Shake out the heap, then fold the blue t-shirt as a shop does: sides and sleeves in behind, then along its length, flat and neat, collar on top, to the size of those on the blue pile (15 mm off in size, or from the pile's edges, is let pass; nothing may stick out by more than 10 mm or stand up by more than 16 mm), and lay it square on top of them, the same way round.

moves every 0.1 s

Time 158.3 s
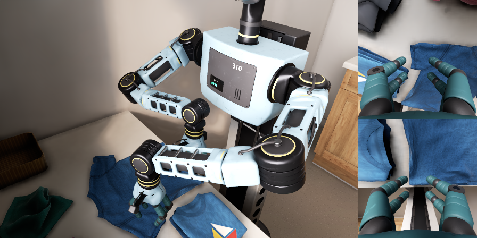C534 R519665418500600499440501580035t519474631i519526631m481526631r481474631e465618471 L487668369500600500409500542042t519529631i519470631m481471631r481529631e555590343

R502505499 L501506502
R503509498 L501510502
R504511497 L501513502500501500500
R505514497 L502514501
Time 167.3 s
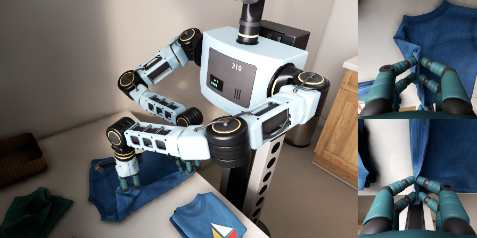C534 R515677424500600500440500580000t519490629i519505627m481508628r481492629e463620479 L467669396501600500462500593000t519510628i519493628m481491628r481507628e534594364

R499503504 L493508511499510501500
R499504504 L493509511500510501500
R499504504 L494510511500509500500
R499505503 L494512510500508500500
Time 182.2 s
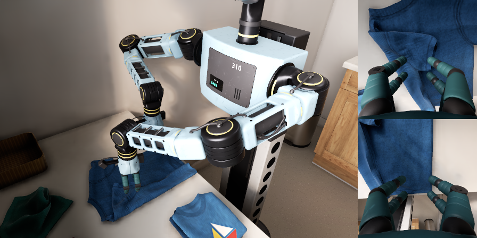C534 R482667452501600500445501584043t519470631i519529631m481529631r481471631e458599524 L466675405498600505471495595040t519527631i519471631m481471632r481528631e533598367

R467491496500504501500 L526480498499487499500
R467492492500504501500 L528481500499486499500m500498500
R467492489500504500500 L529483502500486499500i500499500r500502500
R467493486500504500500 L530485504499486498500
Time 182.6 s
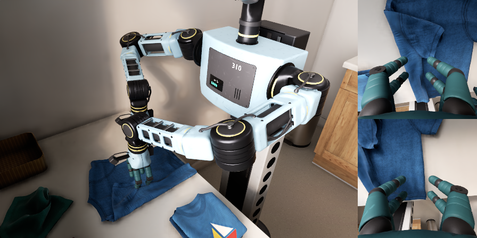C534 R469664450500600500449500586044t519470631i519530631m481530631r481470631e458597525 L476668405498600503455496589037t519527631i519473631m481473631r481526631e537594360

R467494483500504500500 L531486506499487498500
R468495480500504501500 L532488508499487498500
R469496478500504501500 L533490510499487499500
R471496476500504501500e491500476 L533492511500487499500
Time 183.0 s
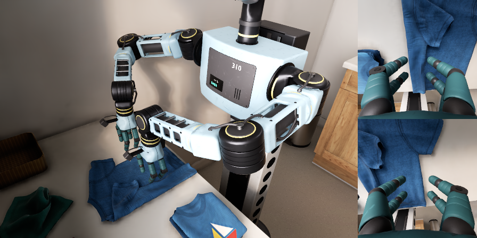C534 R458663444501600500454500589044t519470631i519530631m481530631r481470631e456597520 L486664408499600501441498581037t519527631i519473631m481473631r481527631e540591355

R473497475500504501500 L532494512500488499500
R475497474500503501500 L530496512500489499500
R477498475500503501500 L528497512499491499500
R480498477 L525498511499492499500
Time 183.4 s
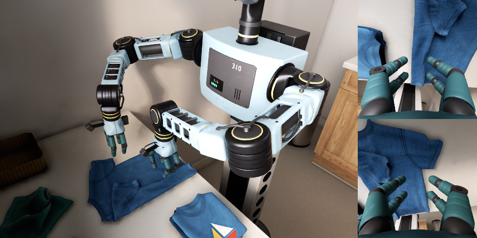C534 R449662436501600500457500590044t519470631i519530631m481530631r481470631e453597511 L496662412499600501431498572037t519527631i519473631m481473631r481527631e543590353

R484499481499502501500 L521499509499493499500
R491499488
L507500503
hold
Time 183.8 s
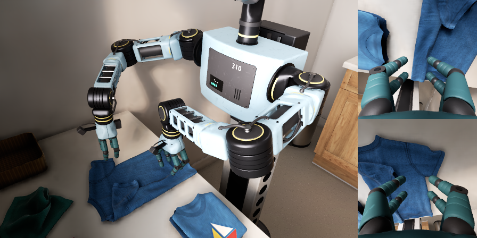C534 R444662431500600500459500591044t519470631i519530631m481530631r481470631e452598506 L501662414499600500427500568037t519527631i519473631m481473631r481527631e543590352

R502499500500500500500
L501499500
hold
R501500500
B500501491
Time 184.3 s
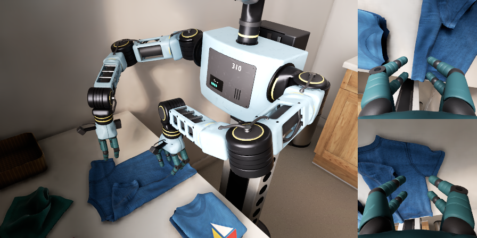C534 R444662431500600500459500591044t519470631i519530631m481530631r481470631e452598506 L501662414500600500427500568037t519527631i519473631m481473631r481527631e543590352

B500503475
B500505457
B500506448
B500506449
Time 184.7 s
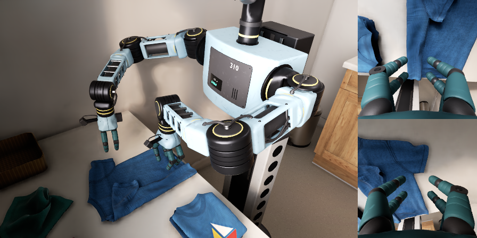C534 R443662442500600500468500595044t519470631i519530631m481530631r481470631e459598517 L497662420500600500434500575037t519527631i519473631m481473631r481527631e533590354

B500505461
B500503481
hold
hold
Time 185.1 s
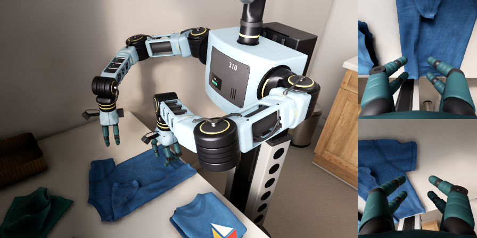C534 R443662450500600500475500597044t519470631i519530631m481530631r481470631e464598523 L496662424500600500440500580037t519527631i519473631m481473631r481527631e527590356

hold
hold
R499499498t500501500i500499500m500499500r500501500 L499500510
R496500495 L496500519
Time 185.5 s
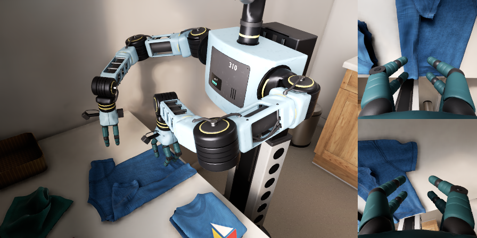C534 R443662450500600500475500597043t519470631i519530631m481530631r481470631e464598523 L496662424500600500439500580037t519527631i519473631m481473631r481527631e526590356

R493500493500501500500 L494501529
R492501492 L492501534
R492502492 L492503537
R492504491500501501500 L492504538
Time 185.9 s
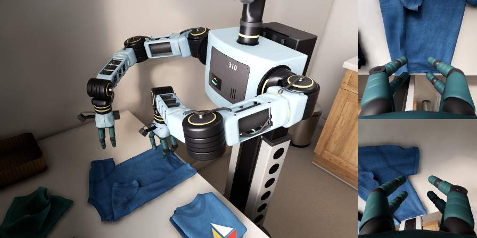C534 R440663447501600500476500597042t519471631i519529631m481529631r481471631e463598520 L492663437500600500440500580037t519527631i519473631m481473631r481527631e521592366

R492506490500502501500 L492506538
R491508491 L492508538
R492510491 L493510536
R492512492500501500500 L493513534
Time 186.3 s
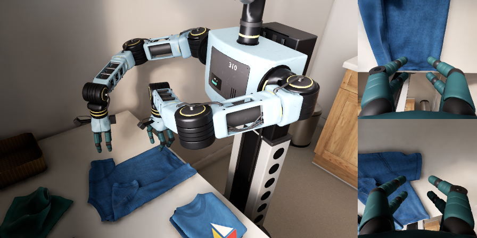C534 R437665444500600500478500598042t519471631i519529631m481529631r481471631e462600516 L489665448500600500439501580037t519527631i519473631m481473631r481527631e516595378

R494514492500502500500 L494515531
R494516493 L495517528
R495518494500502501500 L496518524
R496520496 L497519520
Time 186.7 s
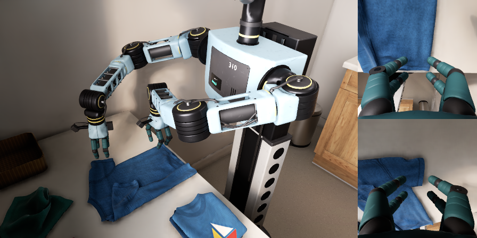C534 R434672442501600500480500598042t519471631i519529631m481529631r481471631e462602512 L487672459500600500440500580037t519527631i519473631m481473631r481527631e515598389

R497521496500501501500 L498521516
R498521497500501501500 L499522513
R499521497 L500521509
R500520498500501501500 L500521506
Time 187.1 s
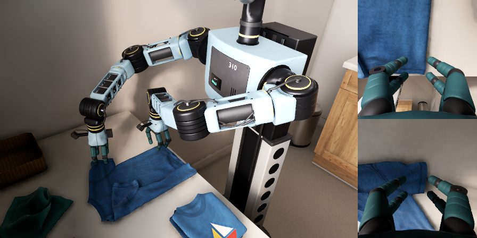C534 R433678441500600500481500598042t519471631i519529631m481529631r481471631e462605509 L486678463500600500439500580037t519527631i519473631m481473631r481527631e516602396

R501519499 L501519504
R501516499500501500500 L501517502
R501511500 L502510501
hold
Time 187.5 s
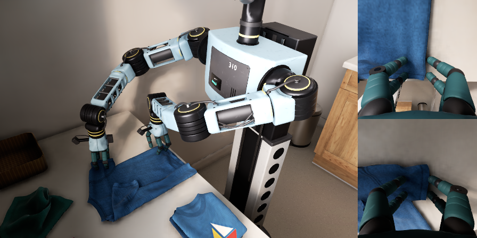C534 R433684441500600500482500598042t519471631i519529631m481529631r481471631e463607507 L486684464500600500439500580037t519527631i519473631m481473631r481527631e517605398

hold
L501500500
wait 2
R501500500
R501501500 L501501499
R502502500
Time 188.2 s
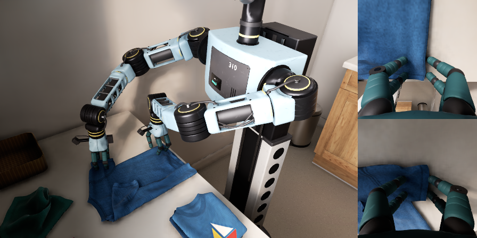C534 R433685441500600500482500598042t519471631i519529631m481529631r481471631e463608507 L486685464500600500439500580037t519527631i519473631m481473631r481527631e517605398

R502502500 L501502499
R502502500 L501502500
R501502499 L501503500
R501502499t500503499i500496499m500495499r500505499 L501503500
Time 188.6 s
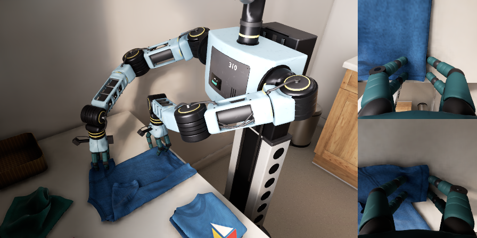C534 R433686441500600500482500598042t519471631i519529631m481529631r481471631e463608507 L486686464500600500439500580037t519527631i519473631m481473631r481527631e517606399

R501502498t500509498i500487497m500486497r500514497
R501502498t500516495i500476493m500476492r500524492 L502502499t500498499i500503499m500503499r500496499
R502502497t500522492i500468487m500469486r500532486 Lt500492498i500511497m500511498r500488497
R502501497t500518494i500475489m500475489r500526489 L502502498t500496500i500504500m500504500r500496500
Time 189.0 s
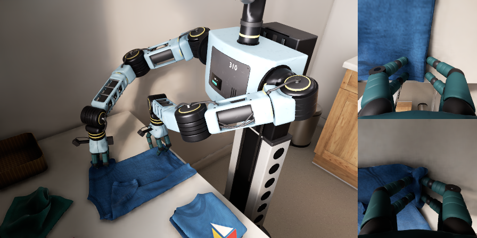C534 R433686440500600500482500598004t519487626i519507625m481508625r481491625e463608506 L486686464500600500440500580031t519524630i519476630m481476630r481523630e517606399

R502500497t500508499i500491497m500489496r500512496 L502501498t500497500i500504500m500504500r500496500
R502500497t500505500i500494499m500491498r500509497 L503501497t500489497i500516495m500516495r500484495
R501500497t500499502i500501502m500499501r500501501 L503501497t500480492i500528488m500528488r500471487
R501501497t500491504i500514506m500511505r500489505 L503501497t500479491i500529485m500529485r500470484
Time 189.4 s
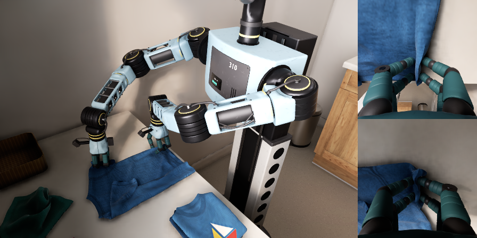C534 R433686439500600500482500598002t519489628i519507626m481509627r481491627e463609506 L487686463500600500439500580002t519511627i519492626m481491626r481508626e517606398

R501502497t500489504i500516506m500513505r500487505 Lt500487495i500518491m500519491r500481490
R502502497t500495503i500504503m500504503r500496503 L503501497t500489496i500515493m500517492r500482491
R502503497t500503500i500491498m500492498r500505499 L502502497t500490497i500514494m500516493r500483492
R502503497t500511496i500479492m500480492r500516493 L502502497t500486494i500520490m500521489r500478488
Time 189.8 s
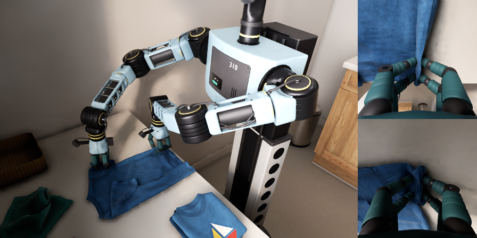C534 R433686439500600500482500598016t519484630i519517631m481517631r481486630e463609505 L487687463499600500440500580000t519510627i519493626m481492627r481508627e517606397

R502502497t500517492i500471485m500472485r500525486 L502503497
R502501497t500517492i500474484m500473484r500526485 L502503497t500484493i500521488m500523487r500476486
R502501497i500475484 L503502496t500484492i500522487m500524486r500475485
R502502496r500526485 L503502496t500483492
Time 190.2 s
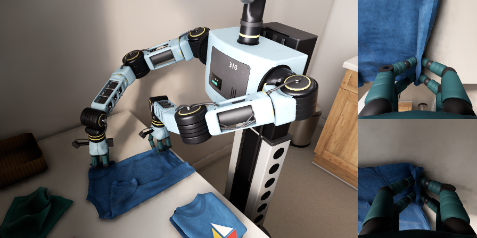C534 R433686438500600500482500598001t519490628i519507628m481509629r481492628e463609504 L488687462499600500440500580000t519510628i519494627m481492627r481508628e517606396

R502502496t500516492i500474484m500473483r500526484 L504502496
R502502496 L503502496
hold
hold
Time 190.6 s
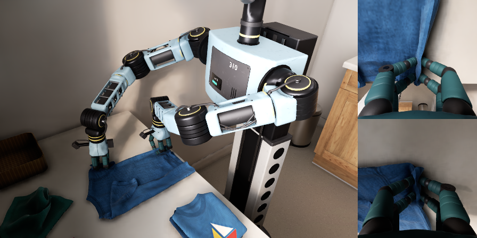C534 R434686436500600500482500598001t519490628i519507628m481509629r481492628e463609503 L488686461499600500439500580000t519510628i519494627m481492627r481508628e517606395

L502502498
R501501499
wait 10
L501502499
hold
hold
R501495500 L500498500500500499500
R501489500 L500495500
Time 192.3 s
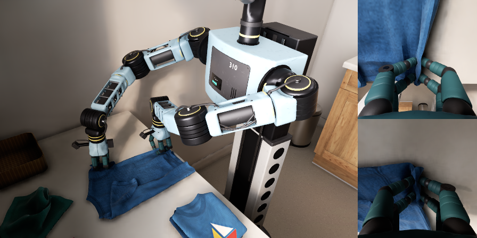C534 R434686436500600500482500598001t519490628i519507628m481509629r481492628e463609503 L488686461500600500439500580000t519510628i519493627m481492627r481508628e517606395

R501484499500499500500 L500493500
R503482498500497501500t500517492 L501492500i500523486m500525485
R505482496500496501500 L502491499r500474484
R506482494500495500500 L503492498
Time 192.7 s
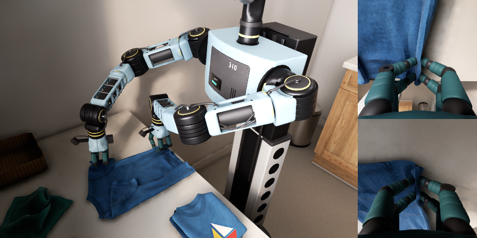C534 R434680435499600500479500598001t519490628i519507629m481509629r481492628e463607504 L488684461500600500439500580000t519509628i519493627m481492628r481508628e516605394

R506482493500494500500i500474483 L503492498
R507483491500492500500 L503493497t500483491
R508484490500491500500 L503492497
R509485489500491500500 L503493497
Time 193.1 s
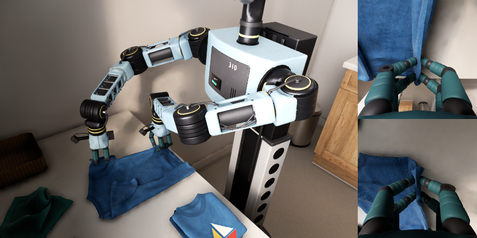C534 R436675433499600500472500596001t519490628i519507629m481509629r481492628e462605504 L489682460500600500439500580000t519509628i519493627m481492628r481508628e516603393

R510486488500490500500 L504493497
R510487488500489500500 L504494497
R511488488500488499500 L504494496
R511489487500488499500 L504494496
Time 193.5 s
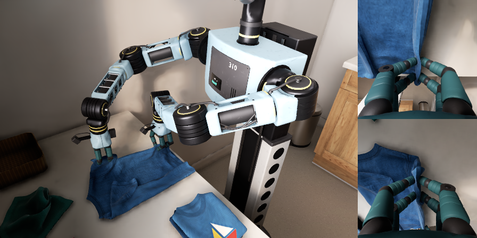C534 R439670429500600500458500591001t519490628i519507629m481509629r481492628e461603501 L490679459500600500439500580000t519509628i519493627m481492628r481508628e516602391

R512491485500487500500 L504495496
R512492485500487500500 L504496496
R512493485500486500500 L505497495
R512494485500486500500 L504497495
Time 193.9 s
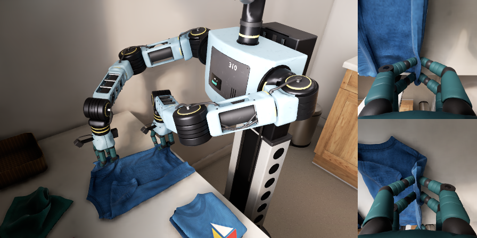C534 R443668424500600500445500583001t519491628i519507629m481509629r481492628e461602498 L491678458500600500439500580000t519509628i519493627m481492628r481508628e516601389

R512496484500486500500 L504498495
R513498484500486500500m500472483 L504498496
R513500485500486500500 L505499496
R513501485500487500500 L505499496
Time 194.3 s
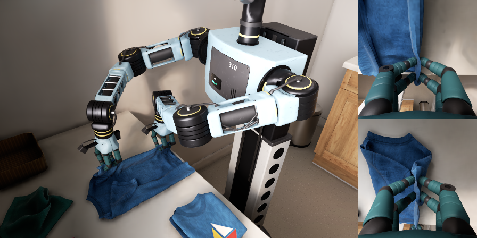C534 R447667419500600500432500573001t519491628i519507629m481509629r481492628e462602493 L492677457500600500439500580000t519509628i519493627m481492628r481508628e516601388

R512502485499487500500 L504500495
R512503485499487500500 L504501495
R511505486500488500500 L504502495
R511507487500488500500 L504502496
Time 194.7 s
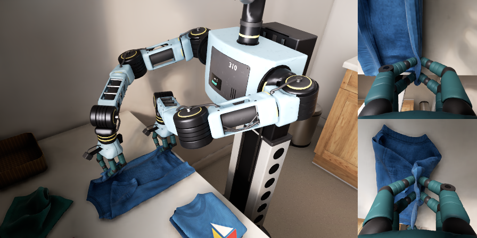C534 R450669414500600500422500562001t519491628i519507629m481509629r481492628e462602489 L493678455500600500439500580000t519509628i519493627m481492628r481508628e516601386

R510508488500489500500 L504503497
R510509489500489501500 L503503497
R509510490500491501500 L503504497
R508512491500491501500 L503505497
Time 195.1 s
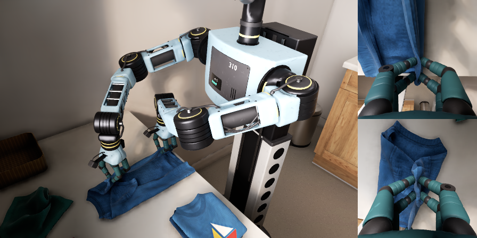C534 R453672410500600500415500553000t519491628i519507629m481509629r481492628e464604485 L494679454500600500439500580000t519509628i519493627m481492628r481508628e516601385

R507513492499493500500 L503505498
R506514493499493500500 L503506498
R505515494500495500500 L502506498
R505515495500495500500 L502507498
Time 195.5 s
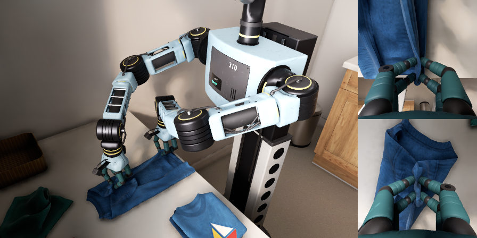C534 R455677408500600500411500546000t519491628i519507629m481509629r481492628e465606482 L494681454500600500439500580000t519509628i519493627m481492628r481508628e517602385

R504515496 L502507499
R503515498 L502506499
R502511499 L501504500
hold
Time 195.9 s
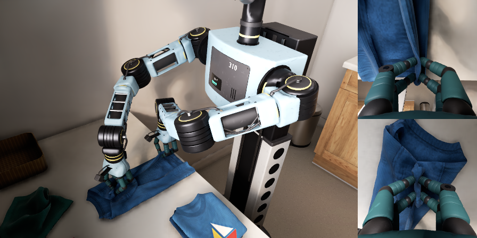C534 R455682407500600500410500544000t519491628i519507629m481509629r481492628e466608480 L494683453501600500439500580000t519509628i519493627m481492628r481508628e517603385

hold
hold
R500499501
R499499503 L500499501
R498499504 L500499502
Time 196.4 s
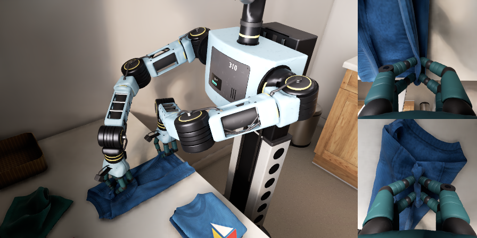C534 R455682407500600500410500544000t519491628i519507629m481509629r481492628e466608481 L494683453500600500439500580000t519509628i519493627m481492628r481508628e517603385

Rm500473483 L500499502m500525485r500475484
R499500502t499511495i500481489m500480489r500519490 Lt500488495i500516492m500518491r500481490
R501499501t499500500i500498498m500496498r500503498 L501499500t499500500i500501500m500503499r500498499
R505499499t499492502i500510502m500508501r500491502 L503498496t500508503i500490504m500491503r500509503
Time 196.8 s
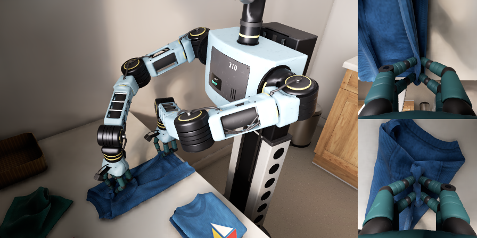C534 R455682408500600499410500544002t519490629i519508629m481509629r481491629e466608481 L494683454501600500439500580001t518510629i519493628m481491628r481509628e517603386

R509498497t499489503i500513503m500512502r500487503 L506498493t500512502i500485504m500487503r500513503
R510498496t500488503i500514503m500514503r500485503 L507497492t500511502i500485503m500486503r500514503
R508497496t500493501i500509501m500509501r500490501 L506498494i500491501m500492501r500508501
R506498497t500496500i500505500r500495500 L505498495t500503500i500495500m500495500r500505500
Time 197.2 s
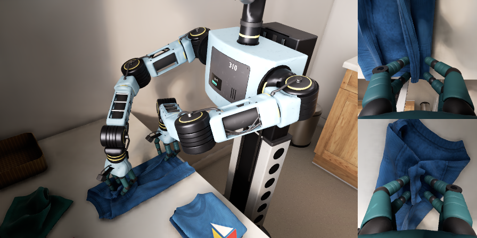C534 R457682407500600500410500544028t518477631i519522631m481522631r481477631e466608481 L496683452500600500439500580028t518522631i519478631m481478631r481522631e517603383

R506498498t500496500i500505500m500504500r500496500 L504499496t500504500i500495500m500495500r500505500
R506499498t500497500 L504499496
R506499498t500496500i500505500m500505500r500496500 L504500496t500505500i500495500m500495500r500505500
R506499498 L504500496i500497500
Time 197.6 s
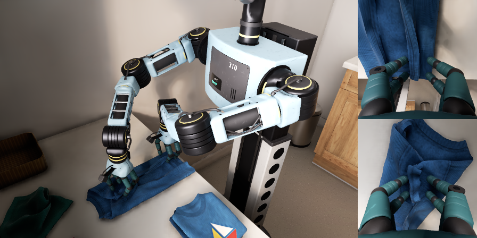C534 R459681406500600500410500544037t518473631i519527631m481526631r481474631e467608480 L497682450500600500440500580038t518527631i519473631m481473631r481527631e517602381

R505500498t500495500i500505500m500505500r500495500 L504500496t500505500i500496500m500495500r500505500
R505500498 L504500496i500497500m500497500
R505500498t500495500i500505500m500505500r500495500 L504500496t500504500i500495500m500495500r500505500
R506499498 L504499496t500503500
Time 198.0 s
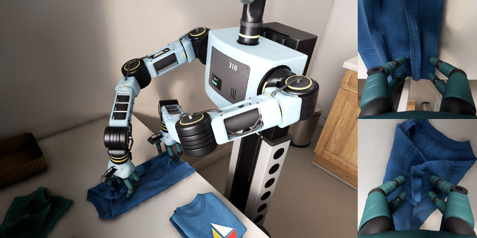C534 R460682405500600500410500544047t518468631i519531631m481531631r481469631e467608480 L498683449500600500439500580046t518532631i519469631m481469631r481531631e518602380

R506499498t500496500i500505500m500505500r500495500 L504499496t500505500i500495500m500495500r500505500
R506499498m500504500 L504499496i500496500
R505499498t500495500i500505500m500505500r500495500 L504500496t500505500i500495500m500495500r500505500
R505500498m500504500r500496500 L504500495
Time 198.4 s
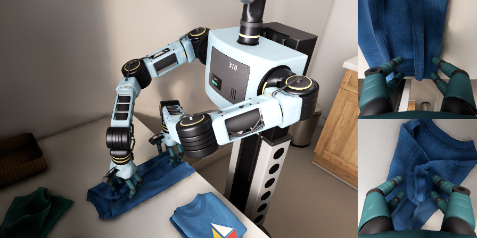C534 R462681405500600500410500544057t518463631i519536631m481536631r481464631e467608479 L499682448500600500439500580057t518537631i519464631m481464631r481536631e518602379

R505500498 L503500496
R504500498 L503500497
R503499499
hold
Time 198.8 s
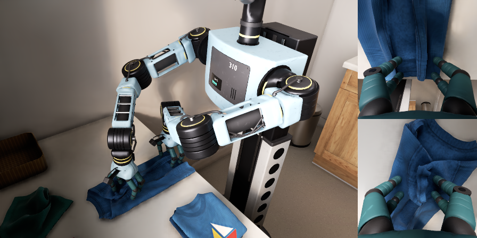C534 R462682404500600500410500544060t518462631i519538631m481538631r481462631e467608479 L499683447500600500439500580059t518538631i519463631m481462631r481538631e518602378

L501499500
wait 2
R500496500t500505500i500495500m500495500r500505500
R500492501
R499487501t500501500i500499500m500499500r500501500
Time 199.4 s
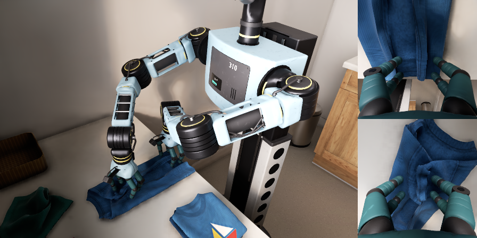C534 R462680404500600499410500544052t518466631i519534631m481534631r481466631e467608479 L499682447500600500439500580059t518538631i519463631m481462631r481538631e518602377

R499485502t500506499i500491499m500491499r500509499
R499485501t500501500i500498500m500498500r500502500
R499487501t500507499i500491499m500491499r500509499
R497491502t500505500i500496500m500496500r500504500
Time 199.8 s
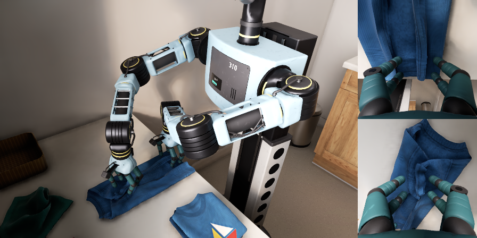C534 R462675405500600499410500544042t518470631i519528631m481528631r481472631e466606480 L499682447500600500439500580059t518538631i519463631m481462631r481538631e518602377

R495494503500499499500t500512500i500488500m500488500r500512500
R493496505499499498500t500511500i500489500m500489500r500511500
R491497505499500497500t500504499i500493499m500494499r500506499
R490498506498500497500t500513496i500480493m500481493r500519493
